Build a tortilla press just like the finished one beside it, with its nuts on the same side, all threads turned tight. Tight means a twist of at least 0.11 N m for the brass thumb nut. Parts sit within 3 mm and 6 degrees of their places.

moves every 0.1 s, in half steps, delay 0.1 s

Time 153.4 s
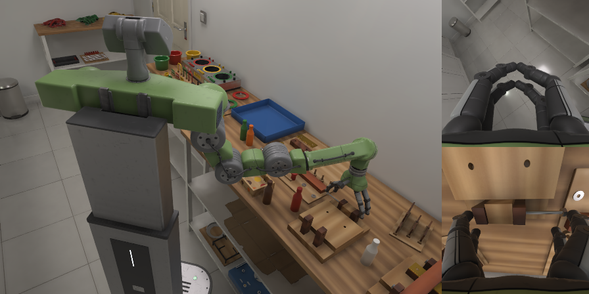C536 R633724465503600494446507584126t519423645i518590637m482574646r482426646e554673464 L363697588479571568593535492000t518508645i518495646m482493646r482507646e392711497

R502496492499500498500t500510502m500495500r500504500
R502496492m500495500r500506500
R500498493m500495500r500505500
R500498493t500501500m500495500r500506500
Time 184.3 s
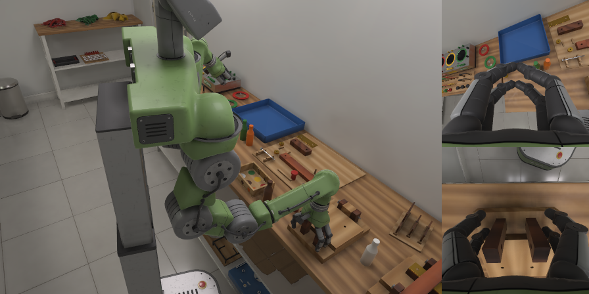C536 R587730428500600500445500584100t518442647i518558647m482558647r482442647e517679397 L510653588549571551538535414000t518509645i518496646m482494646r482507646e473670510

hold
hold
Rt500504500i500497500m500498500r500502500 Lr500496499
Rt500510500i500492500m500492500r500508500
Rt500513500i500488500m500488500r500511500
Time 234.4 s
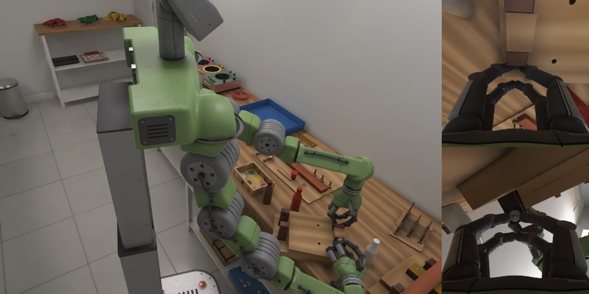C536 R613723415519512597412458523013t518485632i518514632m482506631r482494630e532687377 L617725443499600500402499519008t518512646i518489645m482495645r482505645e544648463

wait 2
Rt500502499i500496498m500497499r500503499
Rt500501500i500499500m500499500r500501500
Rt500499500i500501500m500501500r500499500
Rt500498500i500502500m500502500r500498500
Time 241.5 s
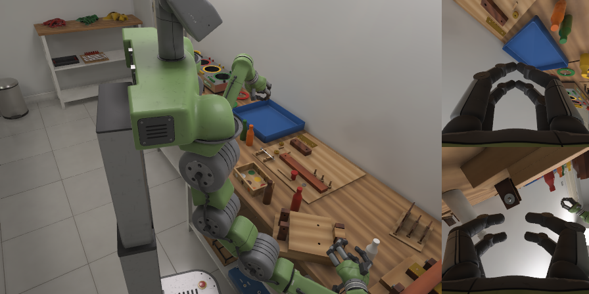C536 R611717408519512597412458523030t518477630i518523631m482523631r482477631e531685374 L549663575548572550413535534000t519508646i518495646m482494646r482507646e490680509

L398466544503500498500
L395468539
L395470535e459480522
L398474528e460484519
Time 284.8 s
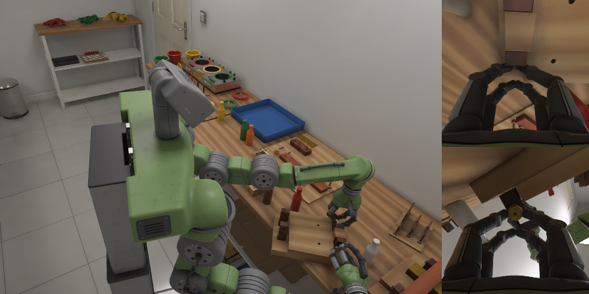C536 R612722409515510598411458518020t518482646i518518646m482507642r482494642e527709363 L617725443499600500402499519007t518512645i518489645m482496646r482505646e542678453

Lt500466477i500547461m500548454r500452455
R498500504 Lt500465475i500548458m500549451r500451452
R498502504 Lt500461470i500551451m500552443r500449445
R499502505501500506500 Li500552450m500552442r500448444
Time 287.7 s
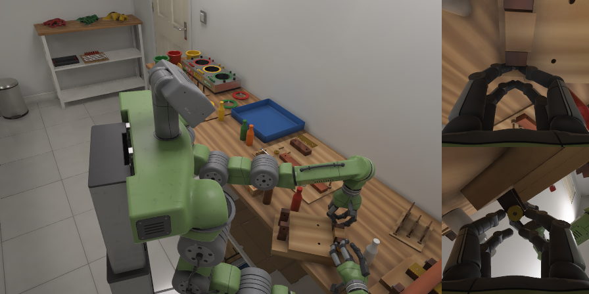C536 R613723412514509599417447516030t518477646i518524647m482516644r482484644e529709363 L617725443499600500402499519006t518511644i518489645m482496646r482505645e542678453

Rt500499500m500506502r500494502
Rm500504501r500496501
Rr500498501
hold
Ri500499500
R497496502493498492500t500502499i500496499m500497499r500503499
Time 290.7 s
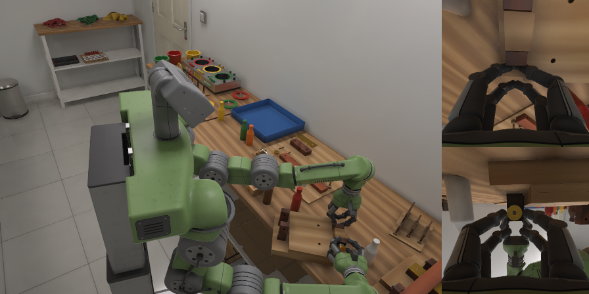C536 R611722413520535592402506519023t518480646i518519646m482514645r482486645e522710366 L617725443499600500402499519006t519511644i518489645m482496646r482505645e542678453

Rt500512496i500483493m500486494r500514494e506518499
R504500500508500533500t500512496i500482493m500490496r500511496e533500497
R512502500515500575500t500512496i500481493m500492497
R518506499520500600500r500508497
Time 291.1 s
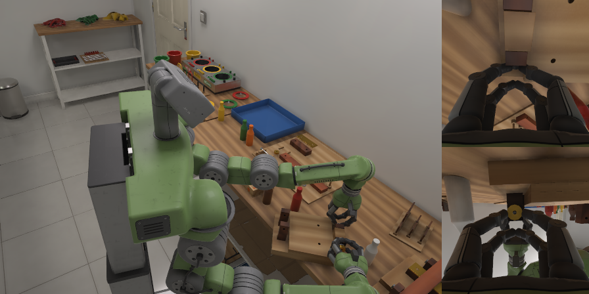C536 R612722412508533594406472518020t518481646i518517646m482506643r482494643e528709365 L617725443499600500402499519006t519511644i518489645m482496646r482505645e542678453

R518510499520500604500i500484494m500493497r500507497
R510508501514500578500t500505499i500492498m500497499r500503499
R501504502507500543500t500499500i500499500m500501500r500500499
R492498502496500486500t500498500i500500499r500499500
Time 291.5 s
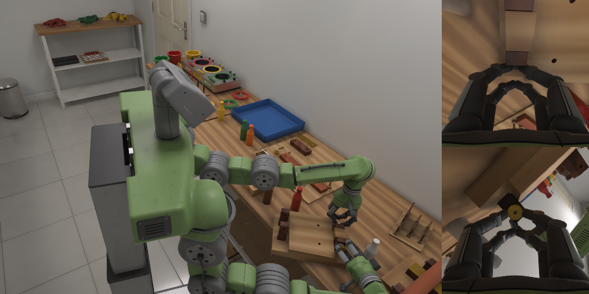C536 R614723412495525597429431514022t518481647i518519647m482507643r482493643e541701362 L617725443499600500402499519006t519511644i518489645m482496646r482505645e542678453

R483492503487500431500t500498500i500501500m500502500r500498500
R477490504481500402500t500498500i500501499m500502500r500498500
R477490504480500396500t500501500m500508503r500492503
R483492503484500419500t500504499i500495499m500501502r500499502
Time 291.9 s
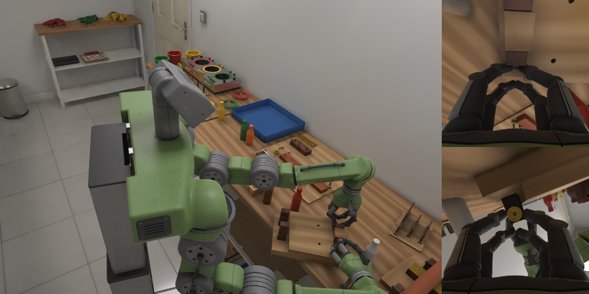C536 R611722412513534593403486519025t518479647i518520646m482510644r482490644e527710365 L617725443499600500402499519006t519511644i518489645m482496646r482505645e542678453

R490496503491500454500t500510497i500487496m500493498r500507498
R497498502496500481500t500514495i500480493m500483493r500517493 Lt499463473i500552447
R498498501501500497500
R504500500508500533500t500514495i500481493m500488495r500512495
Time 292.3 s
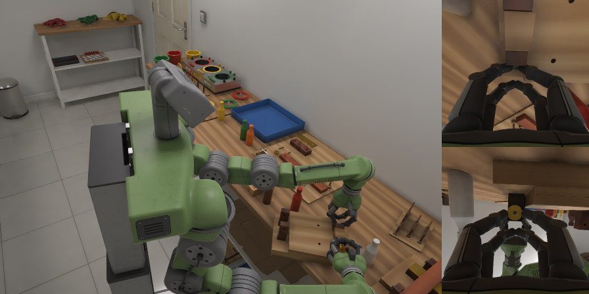C536 R611722413521534592402507519020t518482646i518518646m482506643r482494643e522713365 L617725443499600500402499519006t518511644i518489645m482496646r482505645e542678453

R512502500515500575500
R516504500519498598500
R518508499519500603500
R511506498515500580500
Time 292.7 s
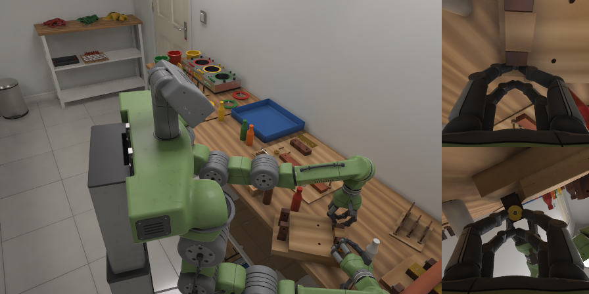C536 R614723412499528596418445516020t518483646i518518646m482506644r482495644e537704363 L617725443499600500402499519006t518511644i518489645m482496646r482505645e542678453

R503502501508500544500
R498500501503500517500e515488498
R497498502
hold
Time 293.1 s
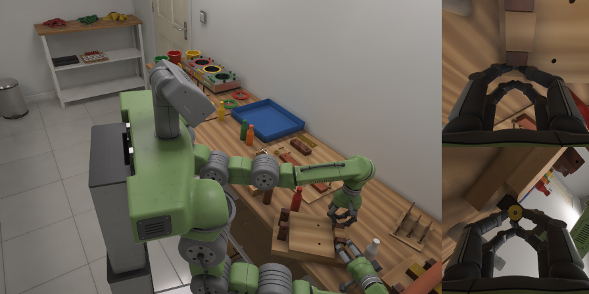C536 R614724412494524597431429513020t518482646i518518646m482506644r482495644e542701362 L617725443499600500402499519006t518511644i518489645m482496646r482505645e542678453

hold
R497498502499504498500t500511496i500482493m500490495r500510495
R497496502497504490500t500505498i500491497m500495498r500505498
R490492503489502455500t500499500i500500501m500501500r500499500
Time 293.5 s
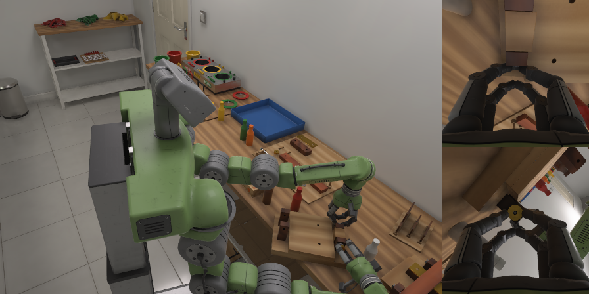C536 R614723412496525597429431515020t518482646i518518646m482506644r482494644e540702363 L617725443499600500402499519006t517511644i518489645m482496646r482505645e542678453

R482490506483502417500i500501500
R477490504479500398500t500499500i500502500m500502500r500498500
R477492504478500401500t500502500i500496499m500502502r500498502
R484496505486500429500t500507498i500487496m500495499r500505499
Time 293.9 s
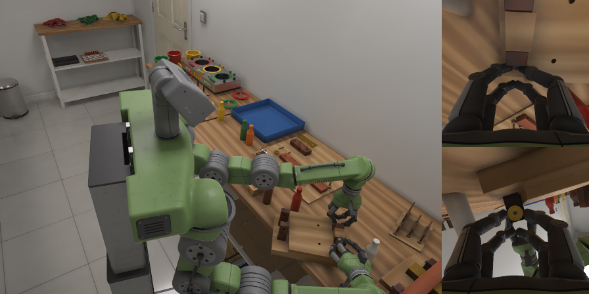C536 R611722413519535592402498521023t518481647i518519646m482509645r482492645e525711365 L617725443499600500402499518006t518511644i518489645m482496646r482505645e542678453

R492498502493498465500t500512496i500480493m500487495r500513495
R498498501497498488500t500514494i500480492m500484492r500516492
R500498500503500505500m500486493r500514493
R506498499511500545500t500512496i500482494m500488495r500512495
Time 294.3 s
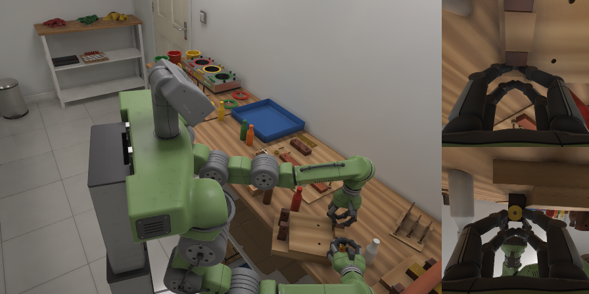C536 R611722413521534592402506521020t518482646i518518646m482506644r482495644e522713366 L617725443499600500402499518006t518511644i518489645m482496646r482505645e542678453

R513500499518500585500m500489495r500511495
R518504499521500602500
R515506498521500597500t500508497i500487495m500492496r500508496
R509504499513500569500t500503499i500495499m500497499r500503499
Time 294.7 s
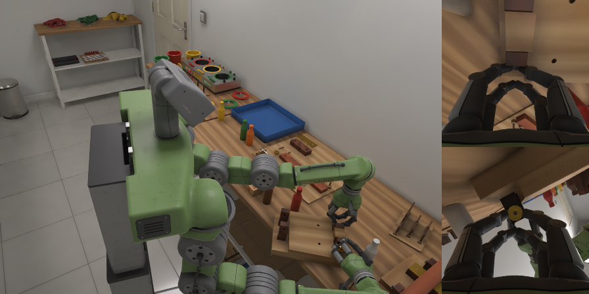C536 R614723412500527596421442516020t518482646i518518647m482506645r482494645e537704363 L617725443499600500402499519006t518511644i518489645m482496646r482505645e542678453

R500500500505500527500t500499500i500501500m500501500r500499500
R489494502492500467500t500499500m500501500r500499500e477504504
R481490504482502420500t500498500i500502500m500502500r500498500e439524511
R478490506479502398500t500498500i500502500m500502500r500498500
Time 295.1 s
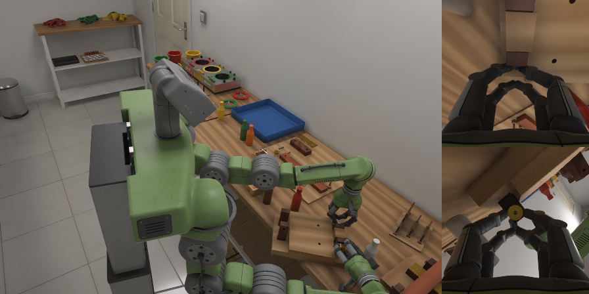C536 R613723412504531595413455519024t518480647i518520647m482508645r482493645e533705364 L617725443499600500402499519006t518511644i518489645m482496646r482505645e542678453

R478492506478500401500t501503500i500498500m500508502r500492502
R484494505483500429500t501503499i500494498m500503500r500497500
R492500502492500463500t500508497i500486495m500494497r500505497 Lt501463473i499552446
Rt500511496i500481493m500482493r500518493
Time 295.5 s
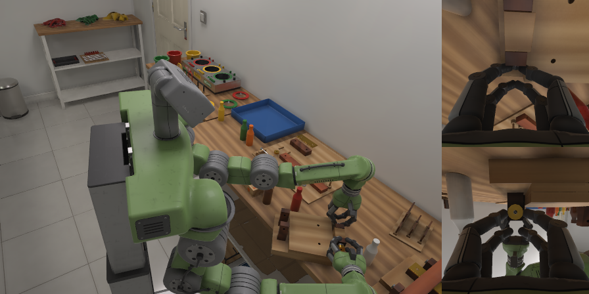C536 R611722413522535591403507521022t519481646i518519646m482511645r482490645e521712366 L617725443499600500402499519006t518511644i518489645m482496646r482505645e542678453

R500500500501498506500t500511496
R506500499511500545500t500512496i500481493m500487495r500514495
R515502498520500584500t500512495m500486493r500514493
R517506497521500602500m500486493
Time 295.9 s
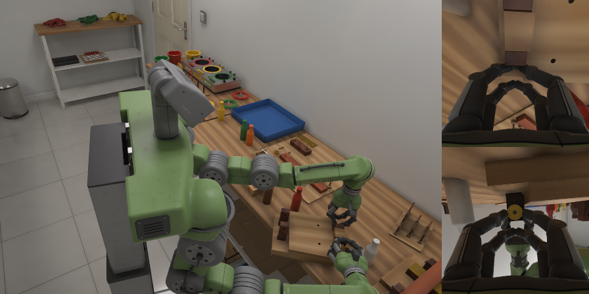C536 R612722413512533594405476520020t518482646i518518646m482506644r482495644e529708365 L617725443499600500402499519006t519511644i518489645m482496646r482505645e542678453

R515508498520500600500t500510497i500486495m500489495r500510495
R509506499513500569500t500503499i500495498m500496498r500503498
R500502500t500499500i500500499m500501500r500499500
R489496502492500467500t500498500i500501500r500499500
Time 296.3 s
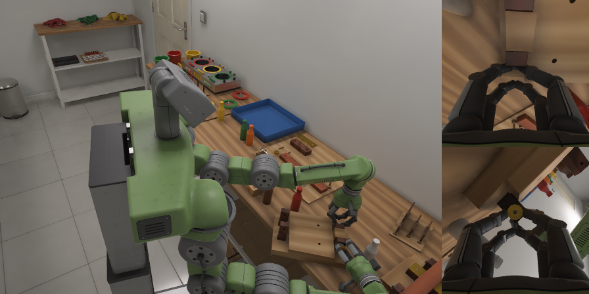C536 R614723412496525597429431515022t518482646i518519646m482507644r482494644e540702363 L617725443499600500402499519006t518511644i518489645m482496646r482505645e542678453

R481490504482500420500t500498500i500501500m500502500r500499500
R478490506479500398500t500497500i500501500m500502500r500498500
R478490506480500400500t500502500m500508502r500492502
R483494503486500429500t500504500e445528509
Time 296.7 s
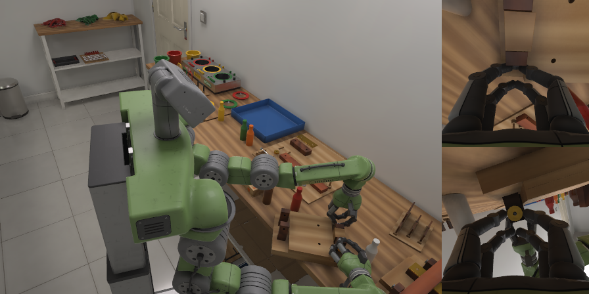C536 R611722413517534593403491521026t518479646i518521646m482510645r482491645e525711365 L617725443499600500402499519006t519511644i518489645m482496646r482505645e542678453

R491498501492500463500e471512506
Rt500501499i500496499m500496499r500504499e494504501
R501498502501500506500t501505497i500488496m500487495r500513495
R507498500511500545500t501510496i500481493m500481492r500519492
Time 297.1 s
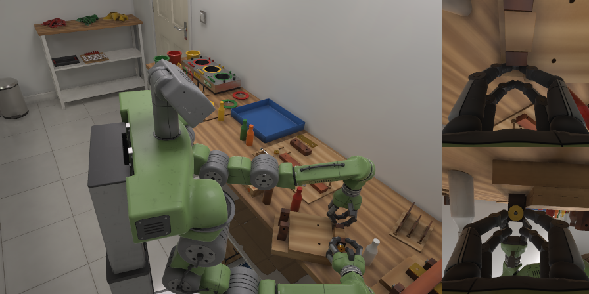C536 R611722413522534591402506521022t518481646i518519646m482510645r482490645e521712366 L617725443499600500402499519006t519511644i518489645m482496646r482505645e542678453

R513500499520500584500t500512496i500482493m500484493r500516493
R517504497521500602500t500512496i500483494
R515506498519500598500t500509497i500487496m500491496r500509496
R509504499513500569500t500503499i500495499m500497499r500503499
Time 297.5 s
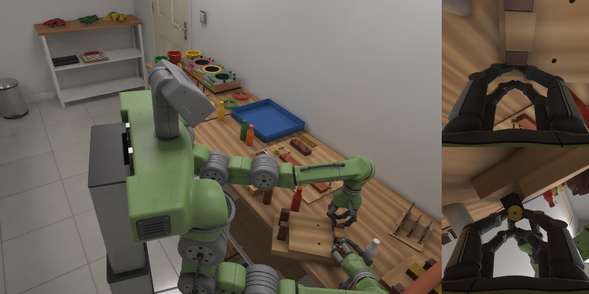C536 R614723412500528596421442517020t518482646i518518646m482506643r482495643e537703363 L617725443499600500402499519006t519511644i518489645m482496646r482505645e542678453

R500500500t500499500i500500499m500501500r500499500
R489494502493500469500t500498500i500501500m500501500r500499500
R481490504482500420500t500498500i500502500m500502500r500498500e441528510
R477490504478500397500t500498500i500502500m500502500r500498500
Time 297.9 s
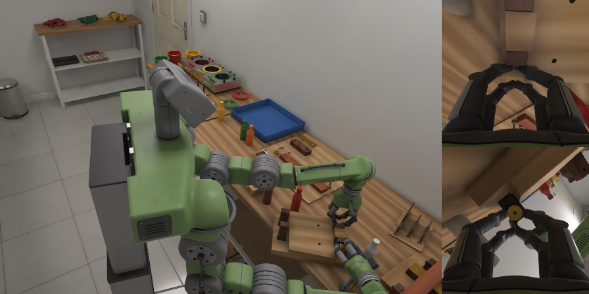C536 R613723412504531595413454518025t518479646i518520646m482508644r482493644e534705364 L617725443499600500402499519006t518511644i518489645m482496646r482505645e542678453

R478492506479500398500i500501500m500505502r500495502
R484496505486500429500t500505499i500493498m500499500r500501500
R492498502492500463500t500511497i500485495m500491496r500509496
Rt500514495i500481493m500483492r500517492
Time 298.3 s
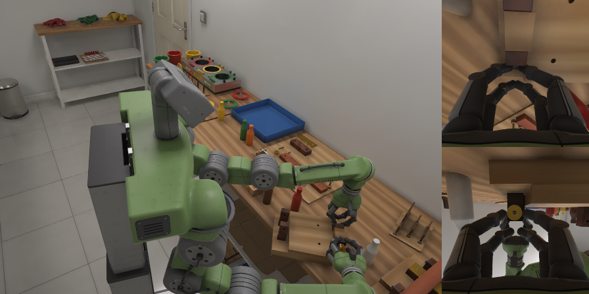C536 R611722413522534591402507521021t518481646i518518645m482508644r482493644e521712366 L617725443499600500402499519006t519511644i518489645m482496646r482505645e542678453

R500500500502500508500t500510496i500486495m500489495r500511495
R506500499512500547500i500485495m500489496r500511496
R513502499518500585500t500510496i500483494m500488495r500512495
R517506497521500602500t500511496m500487494r500513494
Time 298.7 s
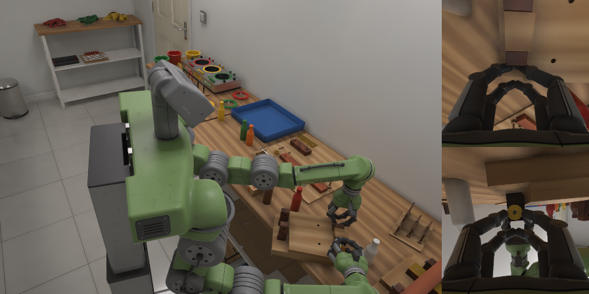C536 R613722413508532594408466519020t518481645i518517645m482506644r482495644e529708365 L617725443499600500402499519006t519511644i518489645m482496646r482505645e542678453

R515508498520500600500t500512496m500487494
R509506499513500569500
R500502500506500534500
R497500502
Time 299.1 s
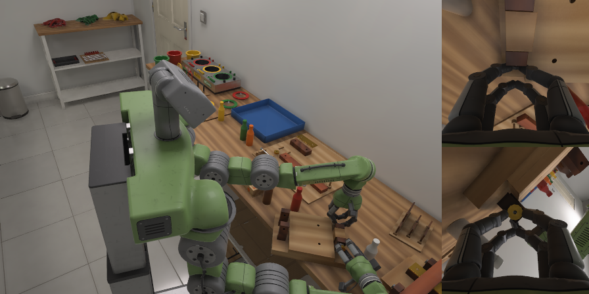C536 R614723412496525597430430515020t518482645i518518645m482506644r482495644e540701363 L617725443499600500402499519006t518511644i518489645m482496646r482505645e542678453

R497498502
hold
R497498502500500500500
hold
Rt500508497i500486495m500490495r500510495
R498498501t500503499i500495499m500497499r500503499
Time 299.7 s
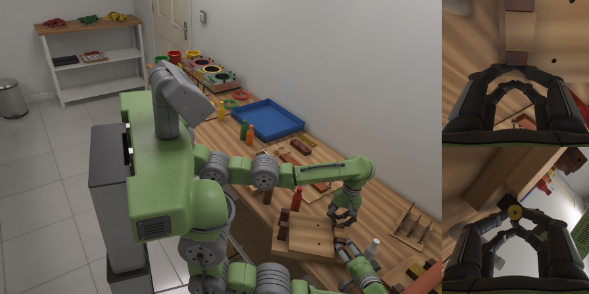C536 R614723412496524597431429515020t518482645i518518645m482506644r482495644e540701363 L617725443499600500402499519006t518511644i518489645m482496646r482505645e542678453

R497498502499500491500t500499500i500501500m500501500r500499500
R490494503492500456500t500499500i500501500m500501500r500499500
R483490503483500417500t500498500i500502500m500502500r500498500
R477492504479500398500t500497500i500501500m500502500r500498500
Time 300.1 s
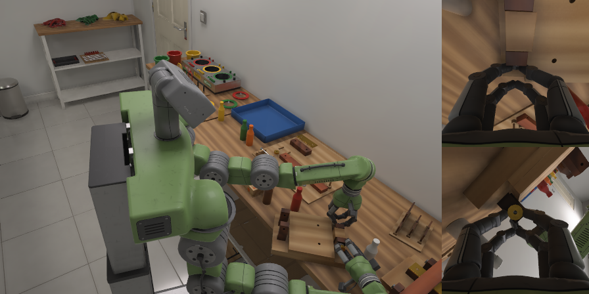C536 R613723412504530595413455518024t518480646i518520646m482508644r482493644e534705364 L617725443499600500402499519006t518511644i518489645m482496646r482505645e542678453

R477492504478500401500t501501501i500501501m500508503r500492503
R484496505486500429500t501503501
R492496502494500462500m500506502r500494502
Rt500501500i500499500m500499500r500501500
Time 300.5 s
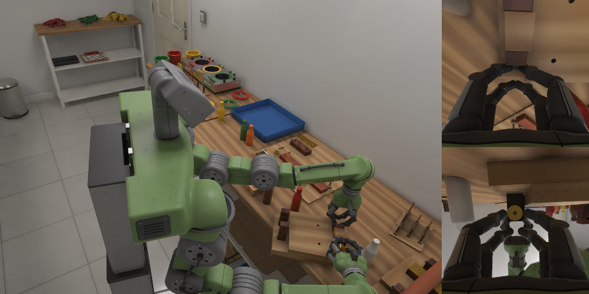C536 R611722413521534592402505521025t519481647i518522647m482514647r482486647e521713366 L617725443499600500402499519006t518511644i518489645m482496646r482505645e542678453

R500500500501500506500t500505498i500491497m500491497r500509497
R507500500509498546500t500510496i500483494m500485494r500515494
R513500499518500585500t500513495i500479492m500480491r500520491
R517504497522500603500t500513495r500514493
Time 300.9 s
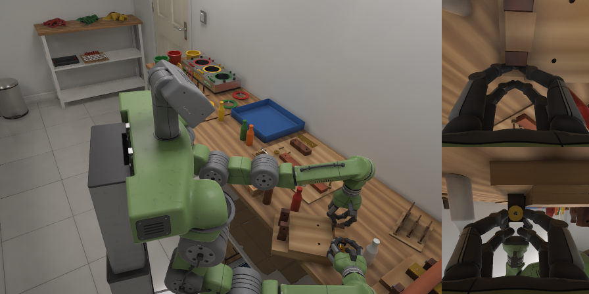C536 R612722413514534593403486520020t519483646i518519646m482506644r482494644e529709364 L617725443499600500402499519006t518511644i518489645m482496646r482505645e542678453

R515506498520500600500t500510496i500486495m500490496r500510496
R509504499512500567500t500503499i500495499m500497499r500503499
R500500500t500499500i500501500m500501500r500499500
R489494502492500467500t500498500i500502500m500502500r500498500
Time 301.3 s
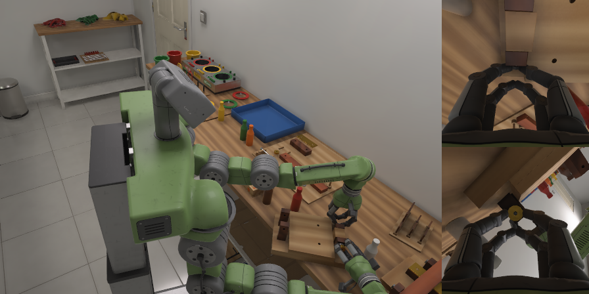C536 R615724412496525597428432515021t519482646i518519646m482506644r482494644e540702363 L617725443499600500402499519006t518511644i518489645m482496646r482505645e542678453

R481490504482500420500t500498500i500502500m500502500r500498500
R477488504479500398500t500498500i500502500m500503500r500497500
R477492504480500400500t500499500i500498500m500508502r500492502e424538513
R484496505486500429500i500496500
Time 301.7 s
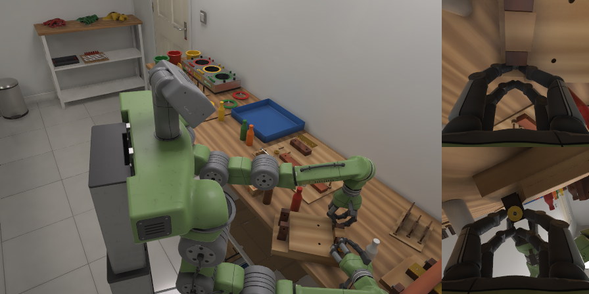C536 R612722413513534593404483520027t519479646i518521646m482509644r482491644e525710365 L617725443499600500402499519006t519511644i518489645m482496646r482505645e542678453

R492498502492500463500m500505502
Ri500498500r500498501
R500500500501500506500t500505499i500493498m500493498r500507498
R507500500511500545500t500510497i500487495m500487495r500513495
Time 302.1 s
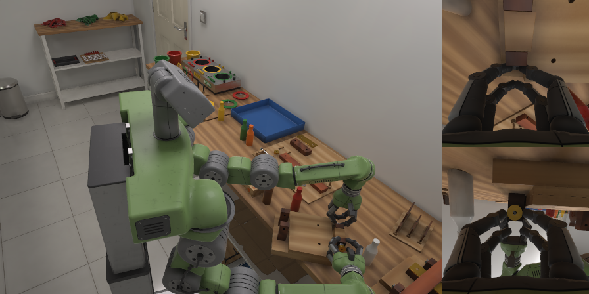C536 R611722413522534591402508520024t519479646i518519647m482515646r482485646e522712366 L617725443499600500402499519006t519511644i518489645m482496646r482505645e542678453

R515502498520500584500t500506498i500492497m500492497r500508497
R517504497522500603500t500506498i500492497m500496499r500504499
R515506498520498600500t500505499i500493498m500498500r500502500
R509504499512500567500t500501500i500497500m500499500r500501500
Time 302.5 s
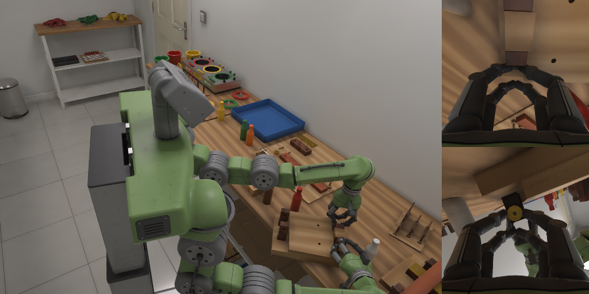C536 R614723412502529596416449517021t518481646i518518646m482507644r482493644e538703363 L617725443499600500402499519006t519511644i518489645m482496646r482505645e542678453

Rt500499500i500500499m500501500r500499500
R489494502493500469500t500498500i500501500
R481490504482500420500t500498500m500502500r500498500
R477490504479500398500t500497500i500502500m500503500r500497500
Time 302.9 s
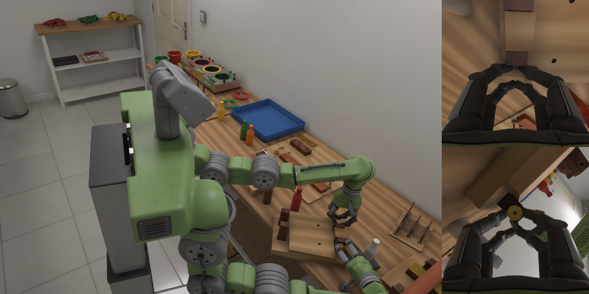C536 R614723412501528596418446517025t518479646i518520646m482508644r482492644e534705364 L617725443499600500402499519006t519511644i518489645m482496646r482505645e542678453

R477492504480500400500t500502500i500501500m500507503r500492503
R484496505486500429500t500504500i500501500r500493503
R492498502492500463500
Rt500502499i500496499m500497499r500503499
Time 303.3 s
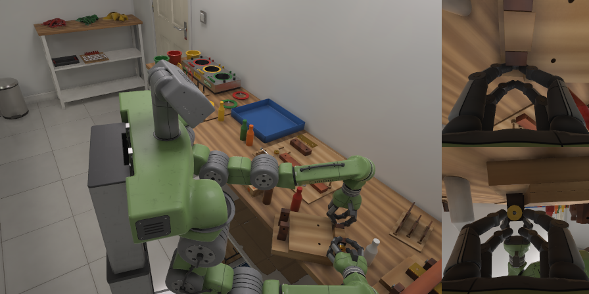C536 R611722413521534592402505520025t518480646i518521646m482514646r482485646e522713366 L617725443499600500402499519006t519511644i518489645m482496646r482505645e542678453

R498500501501500506500t500506498i500488497m500489496r500511496
R505500501511500545500t500508497i500485495m500486494r500514494
R513502499517500583500
R519506496521500602500t500510496i500486495m500492497r500508497
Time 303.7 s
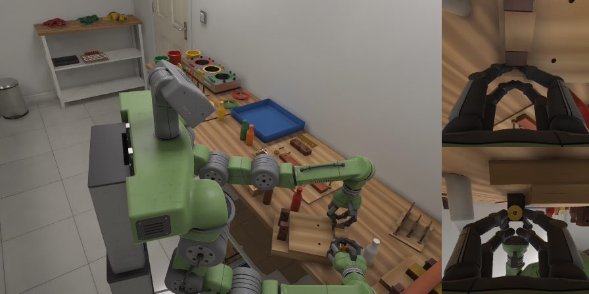C536 R612722413514533593403485520021t518481646i518518646m482506643r482494643e529709364 L617725443499600500402499519006t519511644i518489645m482496646r482505645e542678453

R517508497520500600500t500508497i500490497m500494498r500506498
R509506499513500569500t500502499i500496499m500498499r500502499e556460492 Le503500501
Rt500499501i500500499m500501500r500499500
R489494502492500467500t500498501i500501500m500502500r500498500
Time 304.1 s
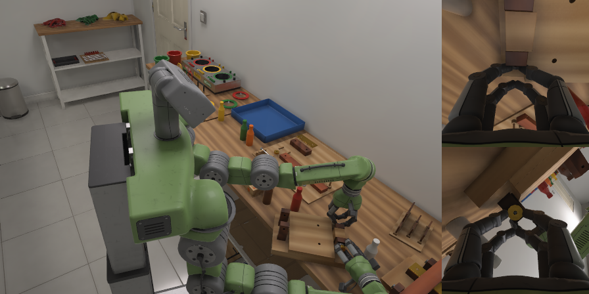C536 R615723412496525597429431515022t518481646i518519646m482506644r482493644e540701363 L617725443499600500402499519006t518511644i518489645m482496646r482505645e542678453

R481490504482500420500t500497500i500501500m500502500r500498500
R477490504479500398500t500497500i500501500m500503500r500497500
R478492506480500400500t500503500i500498500m500508503r500493503
R484494505486500429500i500496500
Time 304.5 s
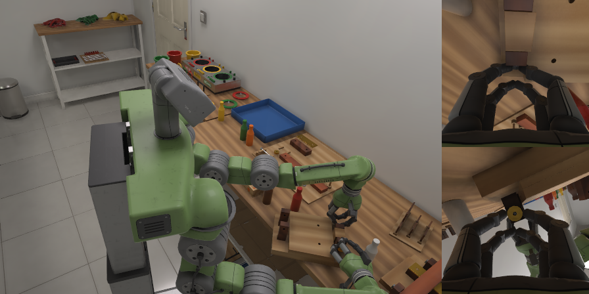C536 R612722413513534593404482520027t518478646i518521646m482509644r482491644e525710365 L617725443499600500402499519006t519511644i518489645m482496646r482505645e542678453

R492498502494500462500t500505500
Rt500501499i500499499m500500501r500499500
R500498500501500506500t500506498i500492497m500491497r500508497
R506498499509500546500t500511496i500484494m500484493r500515494
